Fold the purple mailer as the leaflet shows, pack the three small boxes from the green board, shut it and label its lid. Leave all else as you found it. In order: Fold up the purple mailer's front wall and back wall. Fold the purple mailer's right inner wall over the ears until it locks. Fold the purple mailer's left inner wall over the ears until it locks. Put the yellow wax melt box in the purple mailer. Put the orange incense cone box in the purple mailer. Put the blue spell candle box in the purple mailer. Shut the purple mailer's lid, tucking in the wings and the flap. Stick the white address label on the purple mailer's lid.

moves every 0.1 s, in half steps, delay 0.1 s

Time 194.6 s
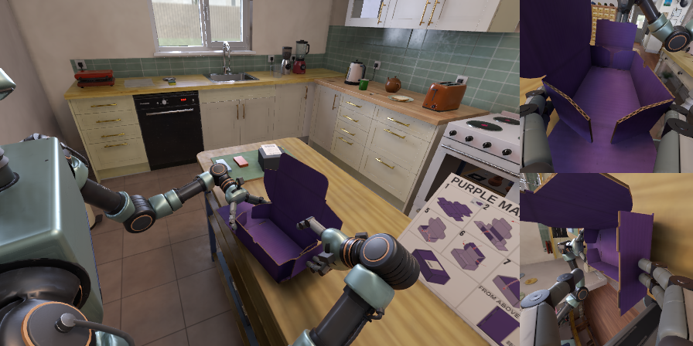C531 R530620361461558571534581453078t500458646i512552647m488555647e497629283 L497645413560526424423494437126t500585639i512417642m488419642e400639409

hold
Ri500499500
Rm500499500
Ri500501500m500500501
hold
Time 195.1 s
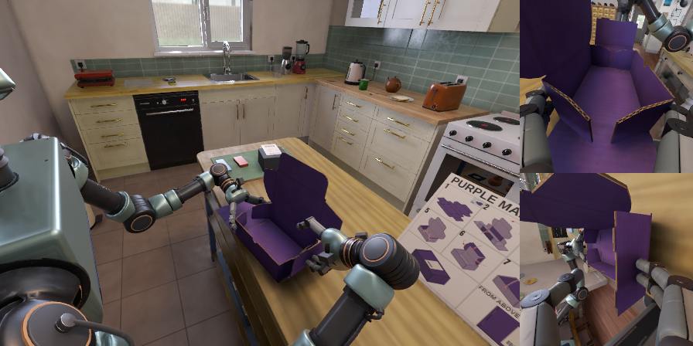C531 R530620361461558571534581453076t500458646i512550647m488552647e497629283 L497645413560526424423494437126t500585639i512417642m488419642e400639408

Ri500501500m500501500
Ri500501500
Ri500501500
Ri500501500
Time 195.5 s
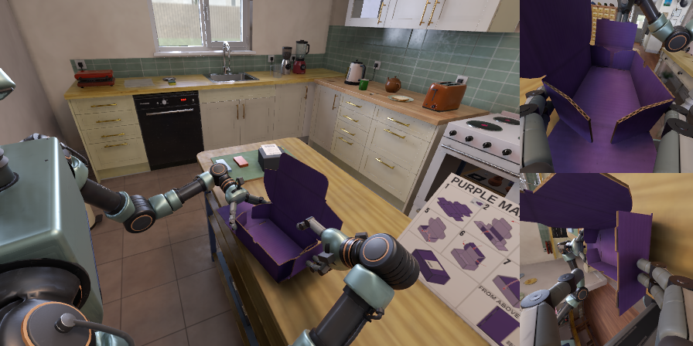C531 R530620361461558571534581453077t500458646i512551647m488554647e497629283 L497645413560526424423494437126t500585639i512417642m488419642e400639408

hold
hold
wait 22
R493490517511494515500m500499499
R484486536522488527500
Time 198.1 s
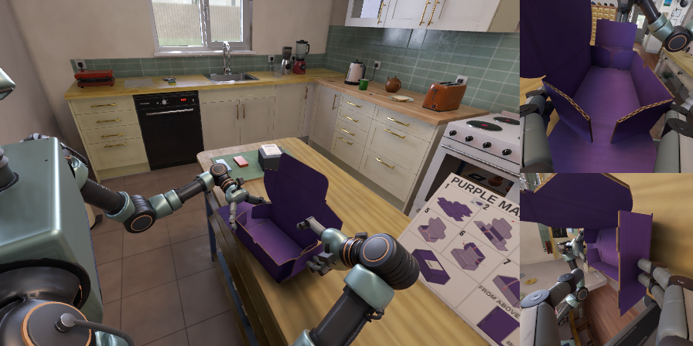C531 R530620361461558571534581453078t500458646i512552647m488554647e497629283 L497645413560526424423494437126t500585639i512417642m488419642e400639408

R476488547524488526500
R468496549517492516500m500499500
R463502548m500499501
R468508540m500497501
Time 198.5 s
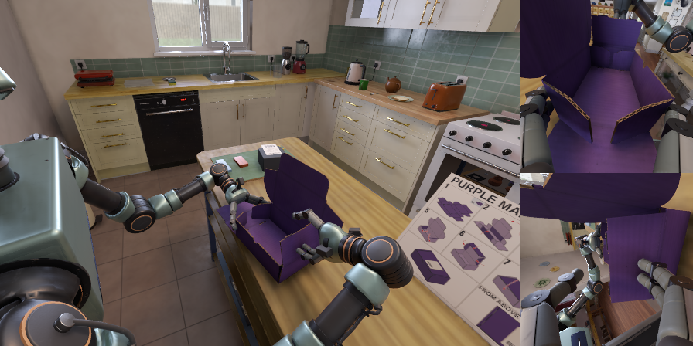C531 R525617370447541575523591467078t500458646i512553647m488553646e495629289 L497645413560526424423494437126t500585639i512417642m488419642e399639408

R490514502512500507500i500499500m500495501
R516522464526500518500i500499500m500494500
R530532442531502523500m500494500
R529542444527502520500m500495500
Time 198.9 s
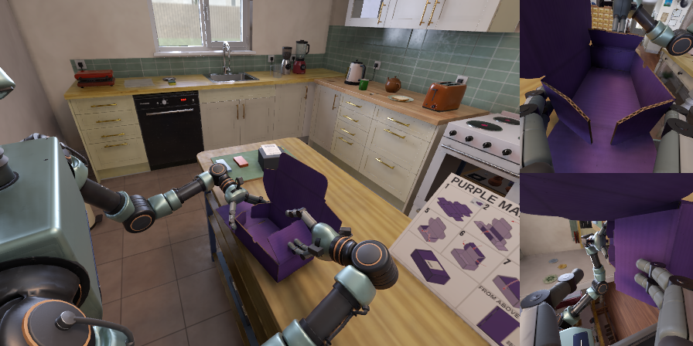C531 R523620372445531578518595475073t500458646i512549646m488548647e493632288 L497645413560526424423494437126t500585639i512417642m488419642e399639408

R515556462519500513500i500506500m500497500
R504564480511500510500i500508500m500499500
R499542494i500504500
R498518496i500498500m500506500
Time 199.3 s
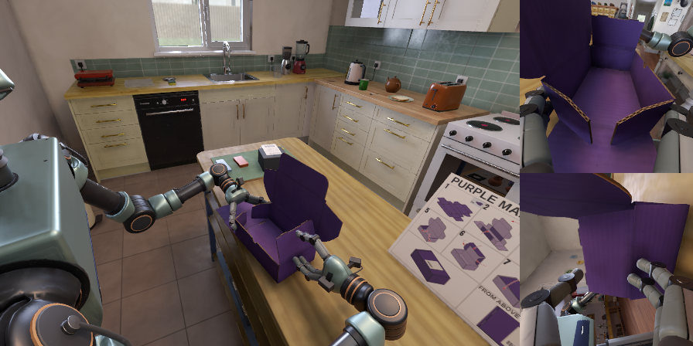C531 R527630364443512581507599490071t500458646i512552646m488539646e491634279 L497645413560526424423494437126t500585639i512417642m488419642e400639409

R496500497502500499500i500494500m500504500
Ri500493500
R497498499i500493500m500503500
R498498501498500496500t500504500i500496500m500497500
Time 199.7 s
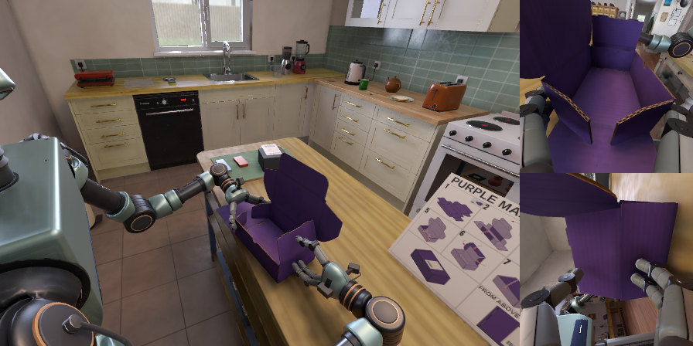C531 R527632364443511581506599491071t500458646i512548646m488544646e491635279 L497645413560526424423494437126t500585639i512417642m488419642e400639409

R495500503493502486500t500505500i500490500m500490500
R490500502487502473500i500489500
R486500502484502466500t500504500i500495500m500495500
R484500503482504467500i500495500m500495500
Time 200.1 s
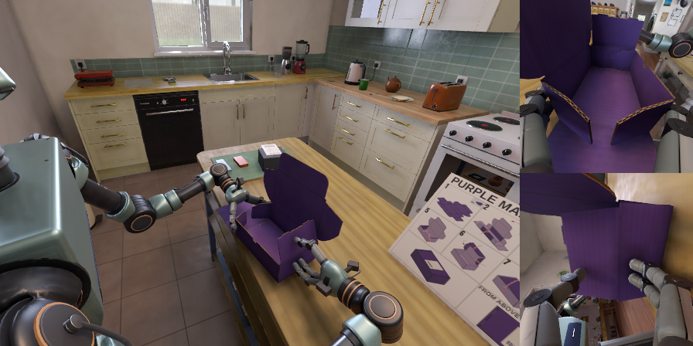C531 R527633364445521581516598486059t500462646i512539646m488539646e490635279 L497645413560526424423494437126t500585639i512417642m488419642e400639409

R485502505478504468500t500510498i500493499m500493499
R488502508473504466500t500522494i500483497m500484497
R490500511467506467500t500499500i500499500m500500501
R488500512460508468500t500491502m500504501
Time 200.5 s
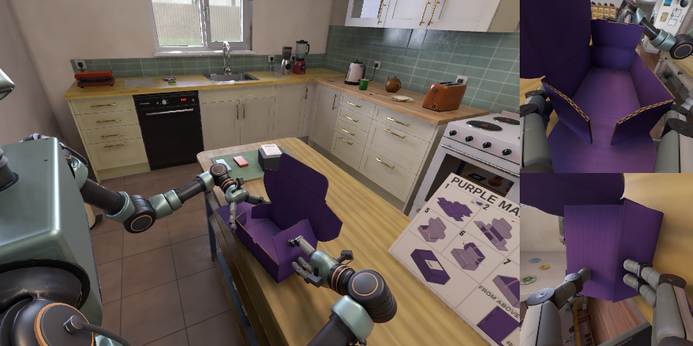C531 R524634365455545577538588470040t500473644i512529645m488530645e488636280 L497645413560526424423494437126t500585639i512417642m488419642e400639408

R487502515459508469500t500486504i500508502m500507502
R487504515459508471500t500490502i500504501
R489506514472512474500m500501500
R491508509487512477500
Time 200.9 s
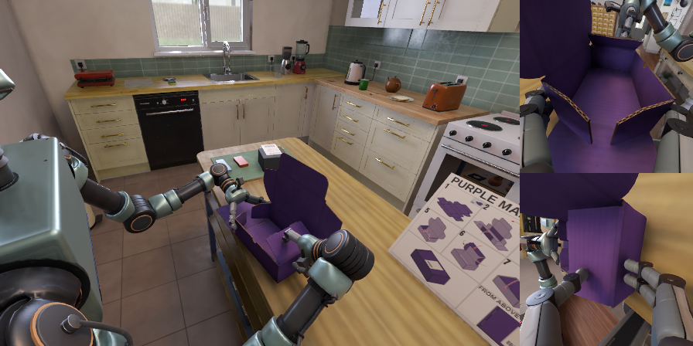C531 R523635368473574562553565446053t500463646i512534647m488533647e485637293 L497645413560526424423494437126t500585639i512417642m488419642e400639409

R493508503495508485500
hold
Rt500501500
Rt500502499
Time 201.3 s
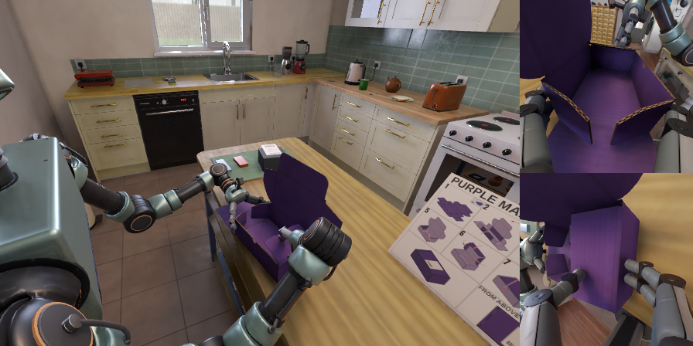C531 R522637369485580559556556439056t500461646i512534647m488534647e479638298 L497645413560526424423494437126t500585639i512417642m488419642e400639408

Rt500503499
Rt500504499
R500508500496500500500
R500516500493500499500t500504500
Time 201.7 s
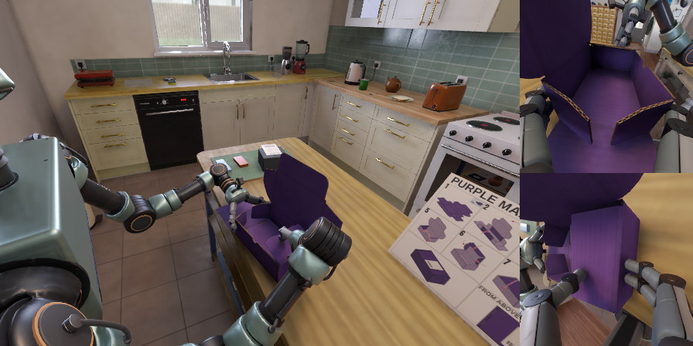C531 R522637369485580558556555439055t500462645i512534647m488534647e479638299 L497645413560526424423494437126t500585639i512417642m488419642e400639408

R501518497492500497500t500505500
R501516497494500496500
R503516496
R502514495496500497500t500504500
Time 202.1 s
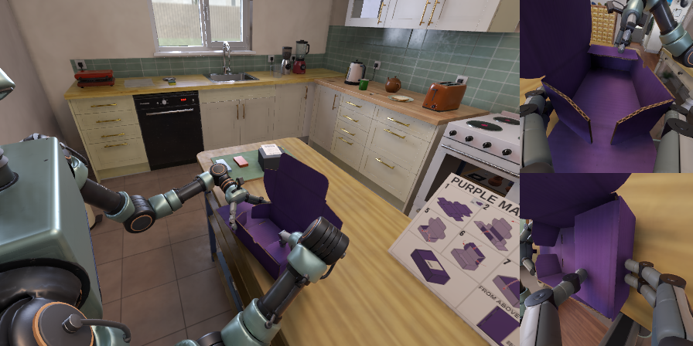C531 R522640369486583554557552436053t500464646i512534647m488534647e478638300 L497645413560526424423494437126t500585639i512417642m488419642e400639408

R504510494496502495500
R502508495496502495500
R502506495496500497500
R502506495498498501500
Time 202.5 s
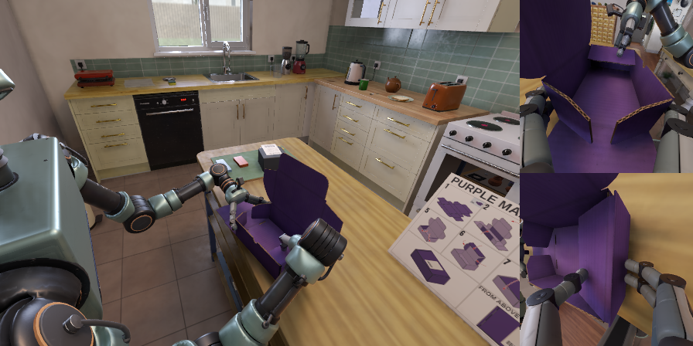C531 R523643368488584553558549434052t500465646i512534647m488534647e476639300 L497645413560526424423494437126t500585640i512417642m488419642e400639408

R503506496498500501500
R503506496496502497500
R500504496497500499500
R500504496
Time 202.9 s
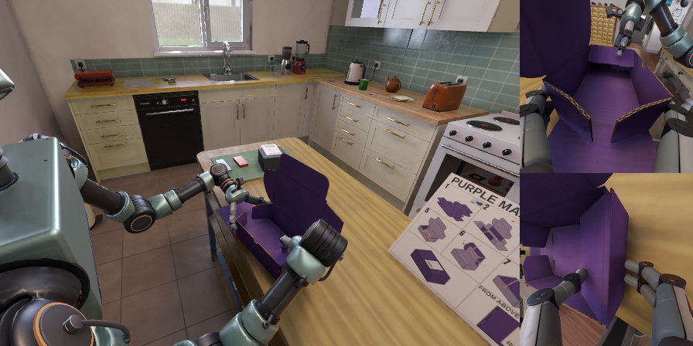C531 R524644367489585551558548434052t500465646i512534647m488534647e476639300 L497645413560526424423494437126t500585640i512417642m488419642e400639408

Rt500502499
R501504497499500498500
R501504497498502496500
hold
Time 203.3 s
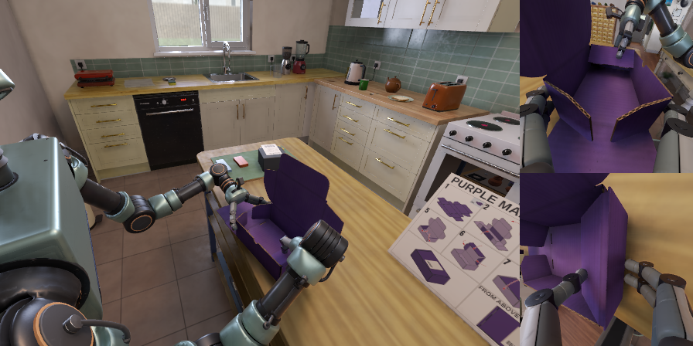C531 R524644367488585551558548434052t500465645i512534647m488534647e477639300 L497645413560526424423494437126t500585640i512417642m488419642e400639408

R500502496498500501500t500503500
R500502496499498503500
R501502497499498503500
hold
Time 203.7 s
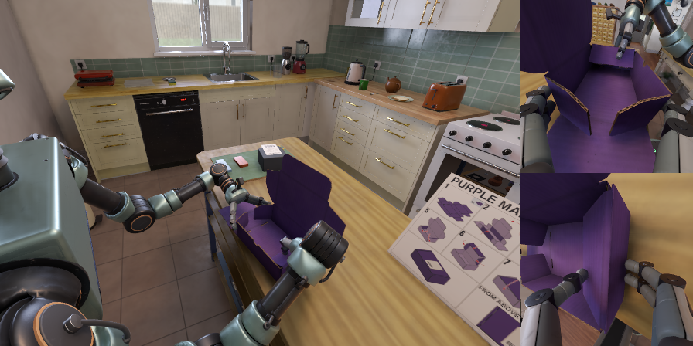C531 R524645367488586550558547434051t500466645i512534647m488534647e477639300 L497645413560526424423494437126t500584640i512418642m488420643e400639408

Lt500503498i500497497m500495497
Lt500504497i500495495m500494496
Li500495496m500495497
Rt500512500i500488500m500489500 Li500497498
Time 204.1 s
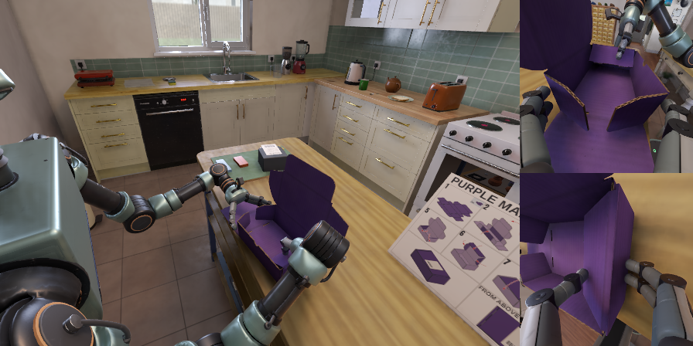C531 R524645367487586550558547434051t500466645i512535647m488534647e477639300 L497645413560526424423494437126t500586639i512416640m488416640e400639408

Rt500519501i500484500m500486501 Li500499500
Rm500486501
Rt500512500m500486500
Rt500507499i500494499m500483498
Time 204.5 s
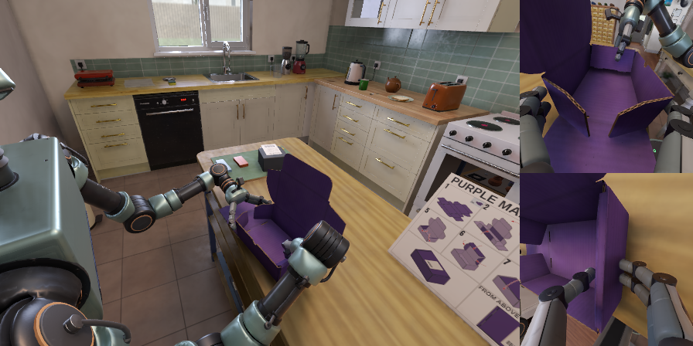C531 R524645367487586550558547434030t500478647i512525648m488525648e477639300 L497645413560526424423494437126t500587638i512414639m488415639e400639408

Rm500484497
Rt500506498i500496499m500488497
hold
hold
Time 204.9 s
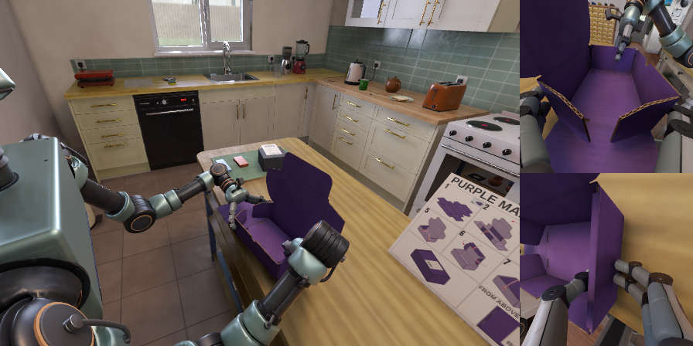C531 R524645367487586550558547434022t500480647i512519647m488517648e477639300 L497645413560526424423494437126t500587638i512413639m488415639e400639408

Li500502501
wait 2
Rt500504499i500495500m500496499
R499500498501500502500
Ri500498500
